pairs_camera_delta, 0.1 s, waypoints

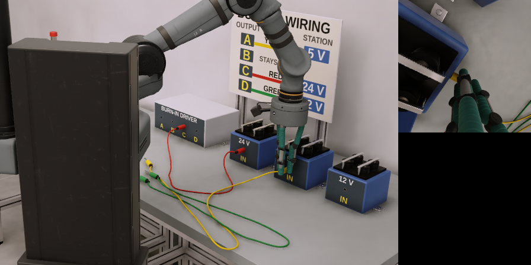R 233 100 1636, -4 94 34, 49 32 -81, 18. Base. Camera 714, 3 -94 -35

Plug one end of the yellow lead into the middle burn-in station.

position x=+22 y=-5 z=+19 rotation rx=+0.2 ry=+0.2 rz=-0.7 grip=-17 | base forward=+0 left=+0 turn_left=+0.0
